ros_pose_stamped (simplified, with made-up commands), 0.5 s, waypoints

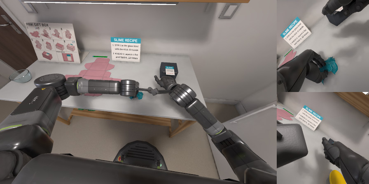R 473 -77 883, 28 15 -95, 95 10 30, 0, tips 54 100 78, 23 46 56, 5 45 53, -12 42 47, -29 44 50. L 455 75 816, 0 1 -100, -100 0 0, 14, tips 16 -29 123, 21 -58 125, 4 -59 125, -13 -55 122, -28 -56 109. Base. Head 7 50. Camera 105 9 1332, 58 8 -81, 12 -99 -1
right_pose: {position: {x: 0.4729, y: -0.0774, z: 0.8826}, orientation: {x: 0.653, y: 0.739, z: 0.154, w: 0.057}}
right_gripper: {position: 0.0000}
right_thumb: {thumb_x: 0.0543, thumb_y: 0.1005, thumb_z: 0.0776}
right_index: {index_x: 0.0226, index_y: 0.0463, index_z: 0.0562}
right_middle: {middle_x: 0.0052, middle_y: 0.0445, middle_z: 0.0529}
right_ring: {ring_x: -0.0122, ring_y: 0.0419, ring_z: 0.0467}
right_little: {little_x: -0.0289, little_y: 0.0437, little_z: 0.0495}
left_pose: {position: {x: 0.4551, y: 0.0751, z: 0.8163}, orientation: {x: -0.708, y: 0.706, z: 0.001, w: 0.003}}
left_gripper: {position: 0.0142}
left_thumb: {thumb_x: 0.0157, thumb_y: -0.0292, thumb_z: 0.1232}
left_index: {index_x: 0.0205, index_y: -0.0577, index_z: 0.1246}
left_middle: {middle_x: 0.0040, middle_y: -0.0591, middle_z: 0.1249}
left_ring: {ring_x: -0.0130, ring_y: -0.0548, ring_z: 0.1220}
left_little: {little_x: -0.0278, little_y: -0.0561, little_z: 0.1094}
base: {forward: 0.0000, left: 0.0000, turn_left: 0.000}
head: {pan: 0.123, tilt: 0.871}

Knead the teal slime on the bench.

right_pose: {position: {x: 0.4728, y: -0.0773, z: 0.8828}, orientation: {x: 0.653, y: 0.739, z: 0.153, w: 0.057}}
right_index: {index_x: 0.0226, index_y: 0.0478, index_z: 0.0555}
right_middle: {middle_x: 0.0052, middle_y: 0.0461, middle_z: 0.0517}
right_ring: {ring_x: -0.0123, ring_y: 0.0432, ring_z: 0.0461}
right_little: {little_x: -0.0290, little_y: 0.0440, little_z: 0.0493}
left_pose: {position: {x: 0.4532, y: 0.0737, z: 0.8162}, orientation: {x: -0.708, y: 0.706, z: 0.001, w: 0.002}}
left_gripper: {position: 0.0166}
left_thumb: {thumb_x: 0.0148, thumb_y: -0.0234, thumb_z: 0.1252}
left_index: {index_x: 0.0211, index_y: -0.0621, index_z: 0.1264}
left_middle: {middle_x: 0.0040, middle_y: -0.0632, middle_z: 0.1264}
left_ring: {ring_x: -0.0131, ring_y: -0.0585, ring_z: 0.1233}
left_little: {little_x: -0.0293, little_y: -0.0598, little_z: 0.1104}
base: {forward: 0.0000, left: -0.0002, turn_left: 0.000}
